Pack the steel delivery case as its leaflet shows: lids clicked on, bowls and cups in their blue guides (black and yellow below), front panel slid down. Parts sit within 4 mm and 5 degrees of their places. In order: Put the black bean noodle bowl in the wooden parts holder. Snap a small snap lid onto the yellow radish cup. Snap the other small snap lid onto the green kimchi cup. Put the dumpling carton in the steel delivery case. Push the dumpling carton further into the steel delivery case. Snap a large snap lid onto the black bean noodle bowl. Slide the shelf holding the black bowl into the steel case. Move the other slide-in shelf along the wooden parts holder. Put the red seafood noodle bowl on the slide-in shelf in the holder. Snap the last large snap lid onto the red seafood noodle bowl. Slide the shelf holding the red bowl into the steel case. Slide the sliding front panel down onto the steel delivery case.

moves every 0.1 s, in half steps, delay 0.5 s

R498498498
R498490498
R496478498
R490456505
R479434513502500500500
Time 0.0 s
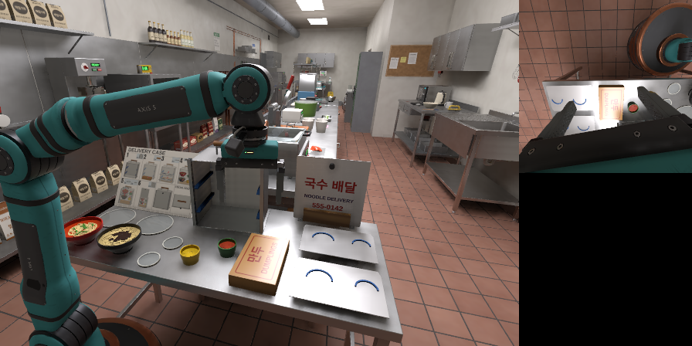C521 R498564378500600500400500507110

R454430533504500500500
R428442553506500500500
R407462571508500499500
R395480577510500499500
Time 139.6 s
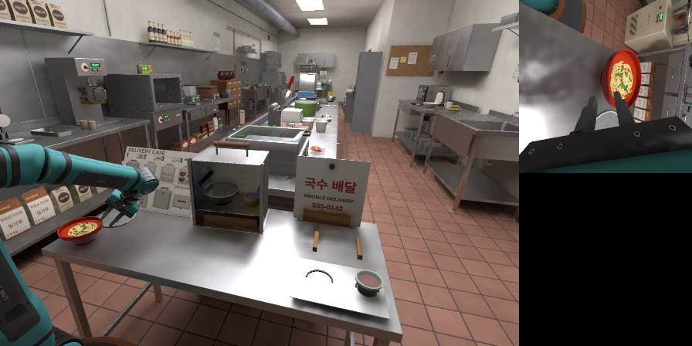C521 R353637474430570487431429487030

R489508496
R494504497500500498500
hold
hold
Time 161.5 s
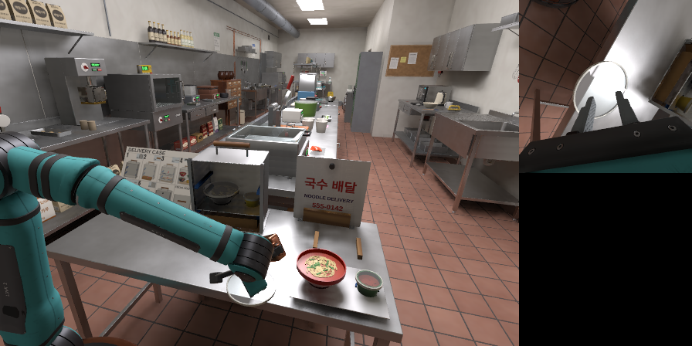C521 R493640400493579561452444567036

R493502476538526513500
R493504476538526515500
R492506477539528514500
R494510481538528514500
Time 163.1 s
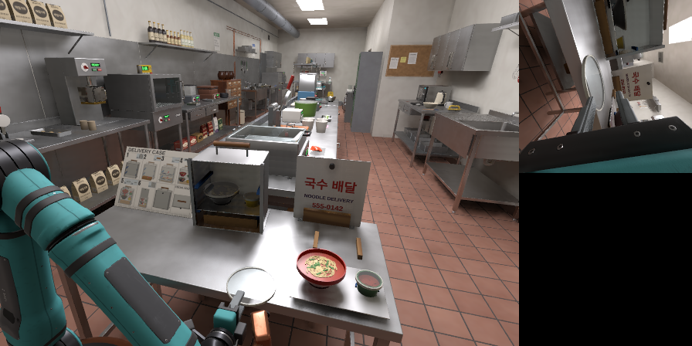C521 R491644388527512596503401512036

R498498501
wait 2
R496506501504500499500
R497514503506500498500
R499532504512500497500
R500544508514500496500
R502546516513500496500
R504536524512500497500
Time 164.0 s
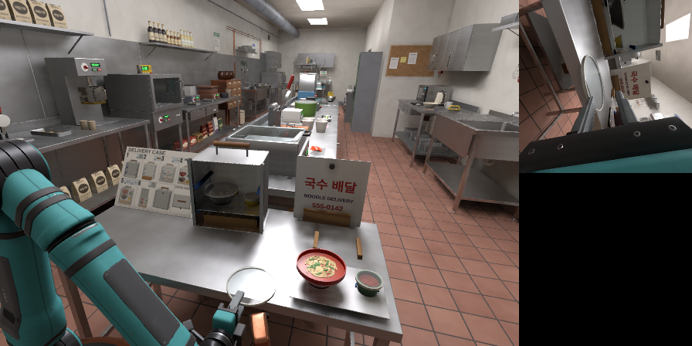C521 R490644388527511596503401510036

R506520529
R507508533
R506502529502500499500
R505500526
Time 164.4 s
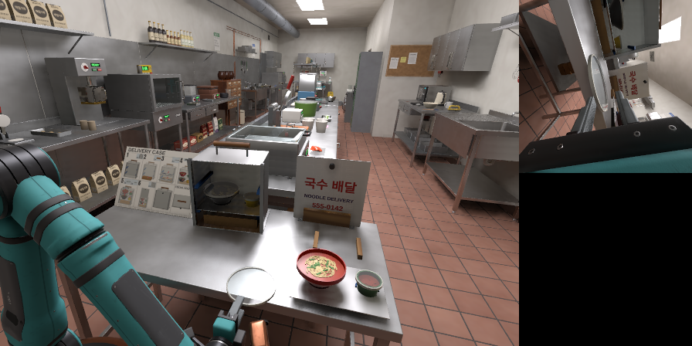C521 R491650389528504596502400504036

R502498516
hold
hold
R498498501500500500464
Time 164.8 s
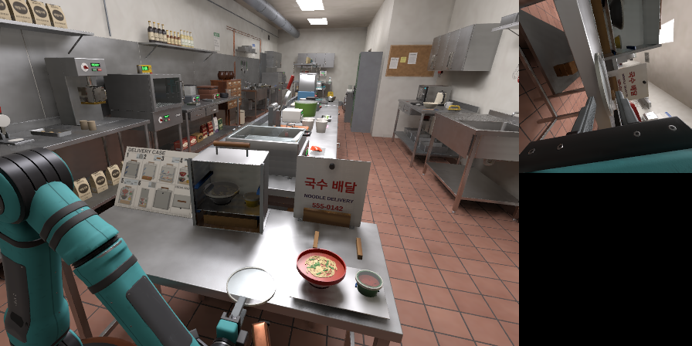C521 R492654394527500596500400500036

hold
hold
R499498498
hold
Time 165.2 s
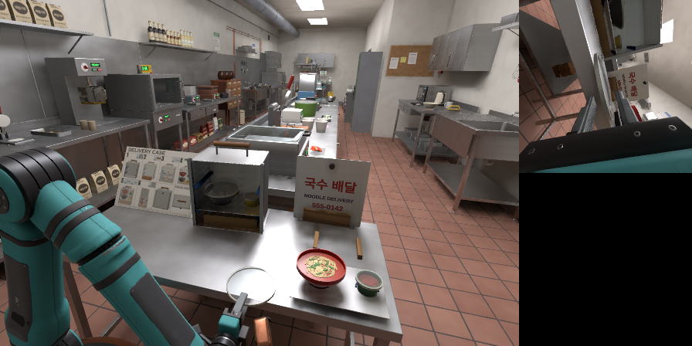C521 R493654397528500596500400500036

hold
hold
R498488499
R498476501
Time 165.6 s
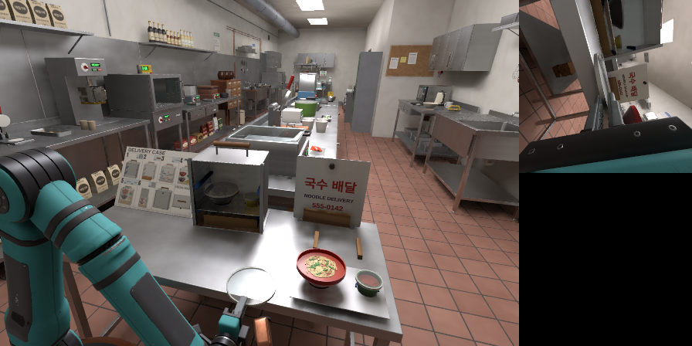C521 R493654397528500596500400500009

R502452499
R509432502498500501500
R523408502496500499500
R538394502494500500500
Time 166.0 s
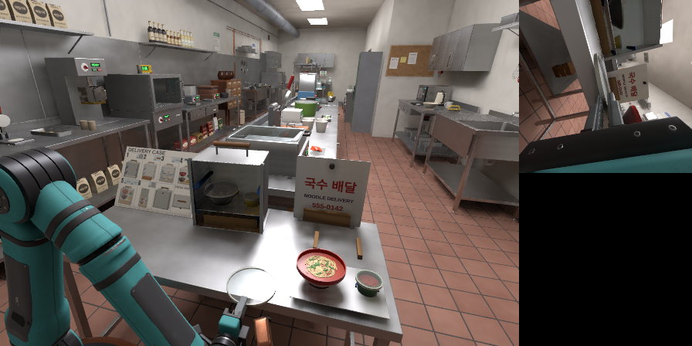C521 R493654397527500596500400499009

R556390501492500500500
R572396499490502503500
R591412498490502503500
R605428498492502502500
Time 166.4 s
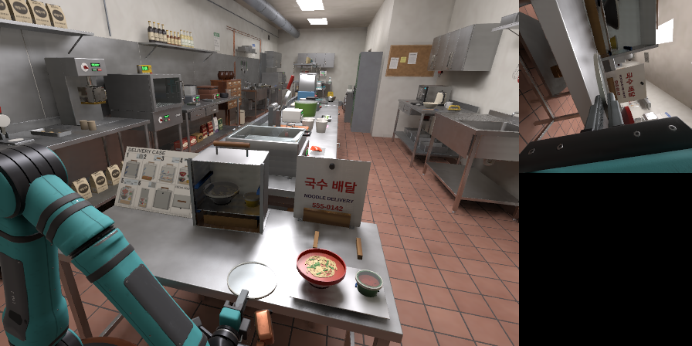C521 R494646397527501596501400501009

R618448500
R625462503496500501500
R629476502496502501500
R627486503
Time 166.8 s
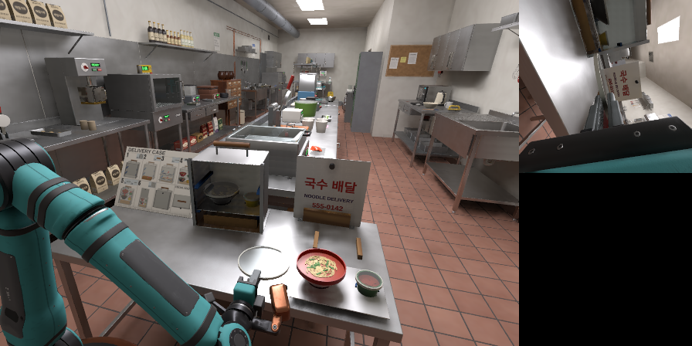C521 R506627397527507596502400507009

R613496503498502499500
R594506504
R565512501
R537516500
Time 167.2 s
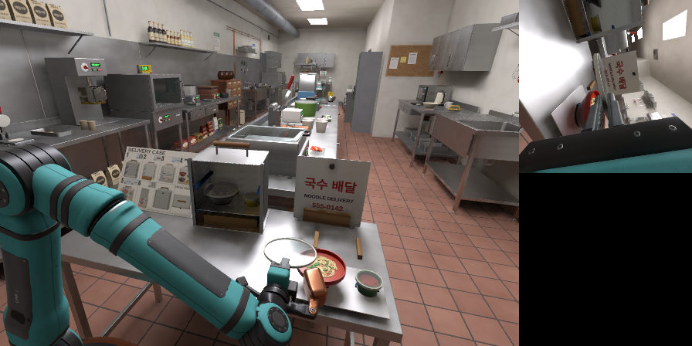C521 R527620398527511596503401511009

R516510499
R504504499500500500500
hold
hold
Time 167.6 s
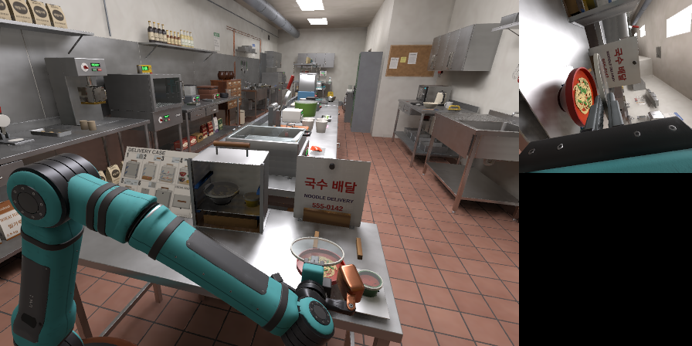C521 R543620398527513595503401512009

R497506503
R495514506
R496522507
R495526506
R497524503
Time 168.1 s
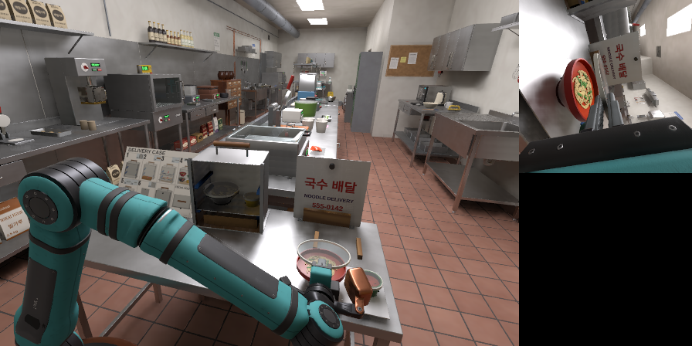C521 R546622398528513595503401512009

R498520501
R498512501
hold
hold
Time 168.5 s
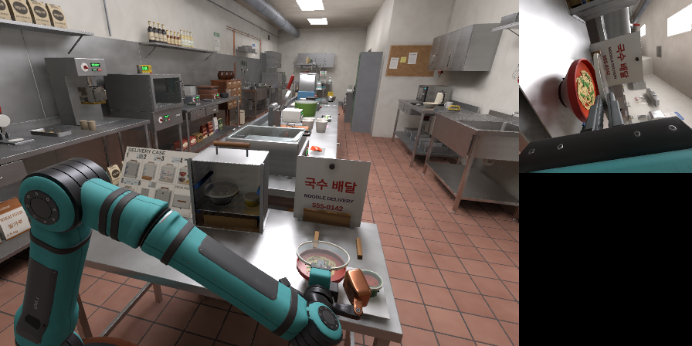C521 R546624399528512595503401512009

hold
R499494498501500502510
R499490496
R497490490
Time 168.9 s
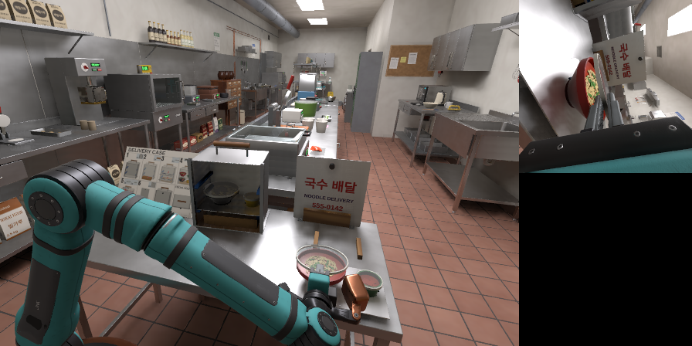C521 R546628400527512595503401512009

R493492483
R491496473
R489496468
R488498462
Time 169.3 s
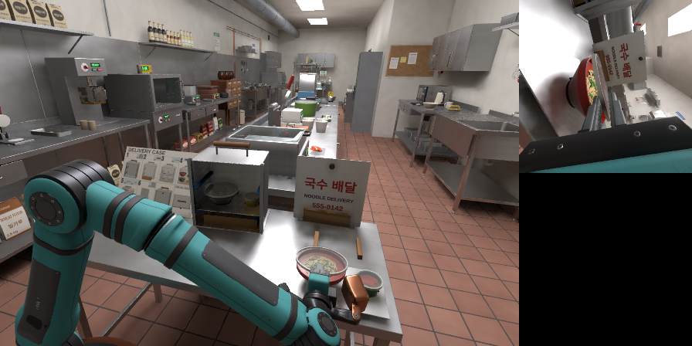C521 R546628400527513595504401512019

R488498462
R489498466
R491498473
R493498483
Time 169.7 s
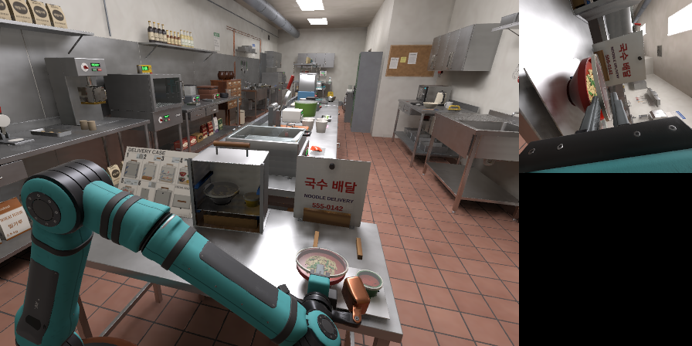C521 R545627397527513595504401512019

R495498491
hold
hold
hold
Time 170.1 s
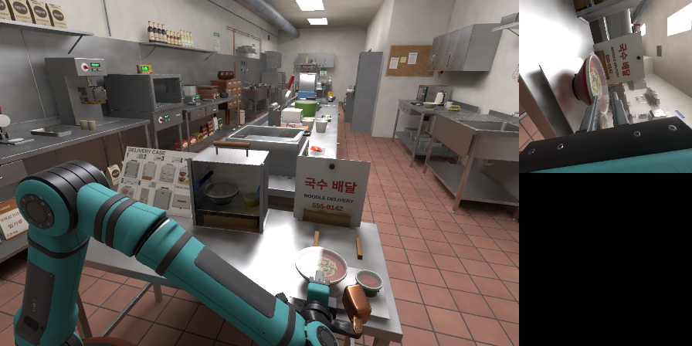C521 R544627390527513595504401512019

R498488499500500500481
R498476499
R499462502498500501500
R501458512494500501500
R509472535485500504500
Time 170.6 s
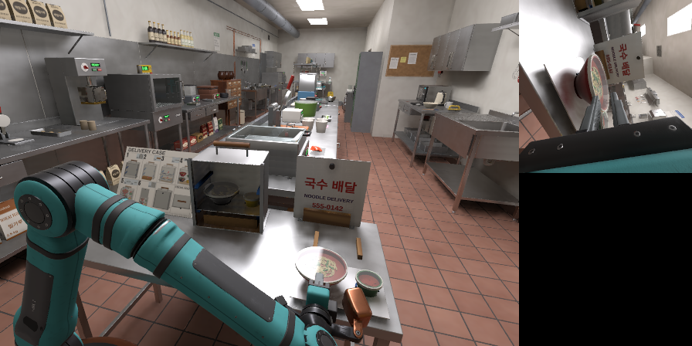C521 R543627389527513595504401512019

R515494560477500506500
R523514583467500508500
R525524595463500509500
R525522589465500508500
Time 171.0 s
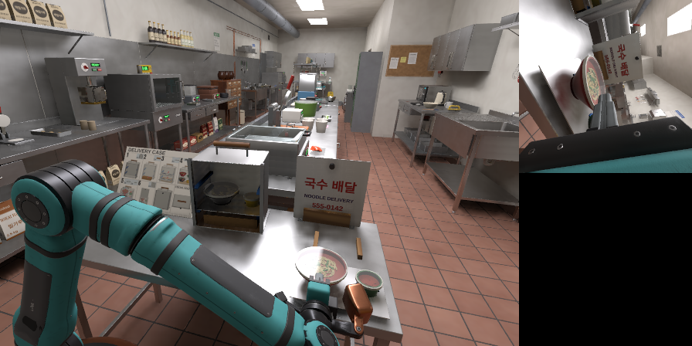C521 R543623390527514595505401513000

R520520573469502507500
R513522548478502504500
R505526528486500504500
R508528509
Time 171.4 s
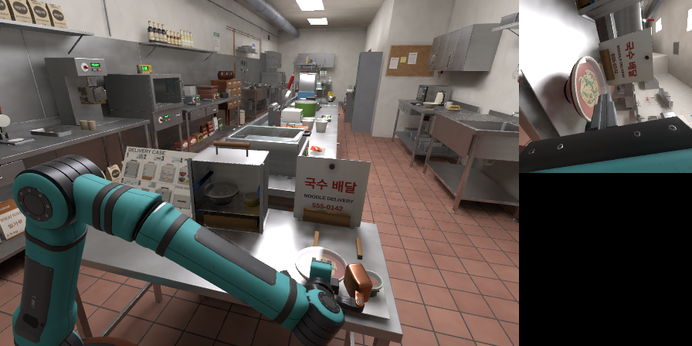C521 R546623400526528592508404527000

R501526504498500501500
R497522499
R497520499
hold
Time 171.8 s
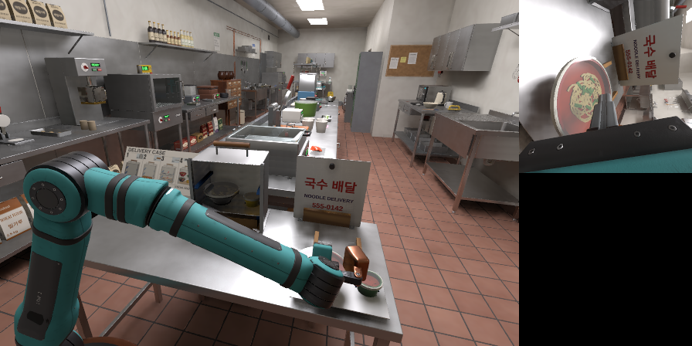C521 R550628412525544586512410542000

R498516498
hold
hold
R498504498
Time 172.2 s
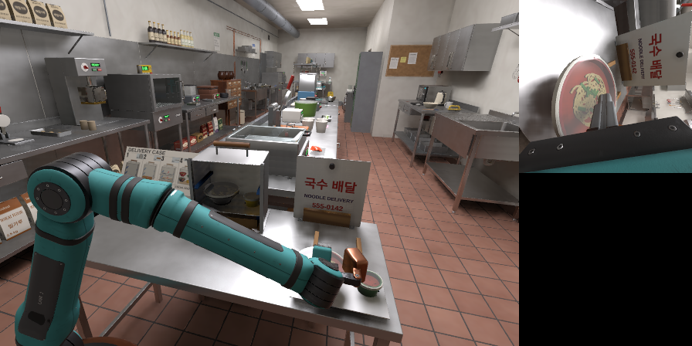C521 R550631413525545586512411543000

R498490496
R499472486498500500500
R499456475500500500500
R500452459504500498500
R501462445507500497514
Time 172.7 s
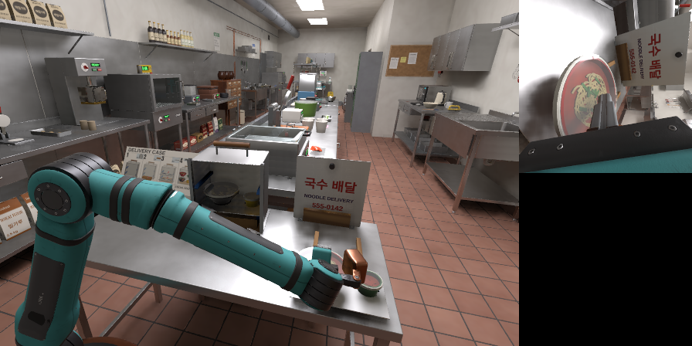C521 R550631413525544586512410542000

R504480421514500496500
R506496399521500494500
R507522394531500492500
R508548401536500489500
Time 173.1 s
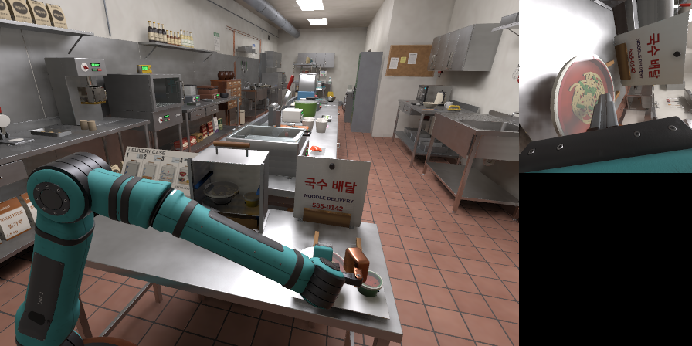C521 R550627411525544586512410542000

R506572424537500490500
R506578446531500491500
R503566468523500493500
R501546481515500496500
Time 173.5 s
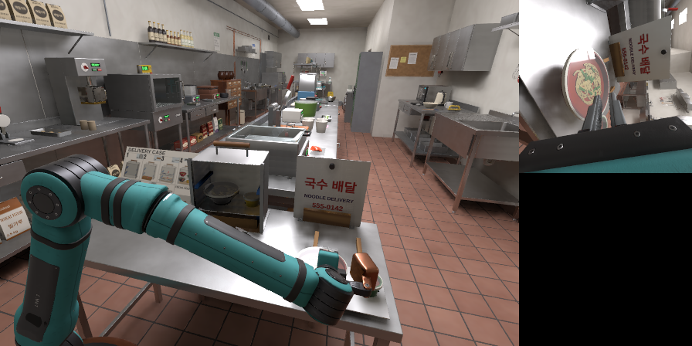C521 R551624397526536590510407534014

R499524490510500497500
hold
hold
hold
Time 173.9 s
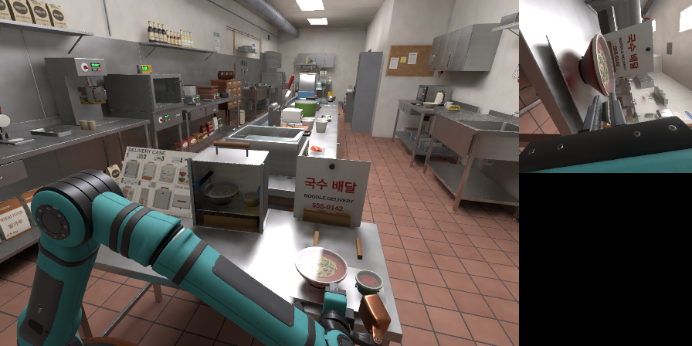C521 R553634386527518595505402517014

R499506502504500499500
R499518502508500498500
R500536506512500497500
R501544512515500494500
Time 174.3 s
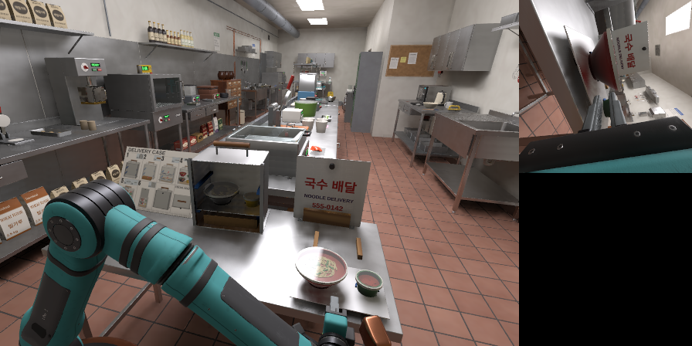C521 R553641383528510595503401510014

R506538528513498496500
R510522543510498497500
R514508556
R515500562
